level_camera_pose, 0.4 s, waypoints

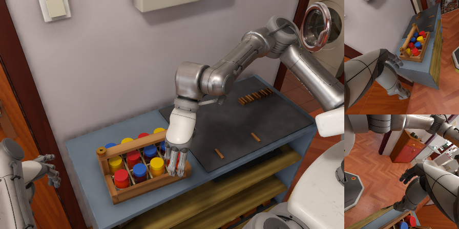R 38 662 534, -1 100 0, -33 0 -94, 69, tips 12 8 134, 26 93 136, 7 93 136, -11 43 71. L -315 677 423, 0 100 0, -29 0 -96, 77, tips 11 -4 134, 25 -97 136, 6 -98 135, -19 -156 105. Base. Camera 944, 1 68 74, 100 -2 0
R510665384499600500467500406069t500500500i500500500m500500500r500500500 L421669356500600500471500404077t500500500i500500500m500500500r500500500 B500500500

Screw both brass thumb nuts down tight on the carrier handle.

done
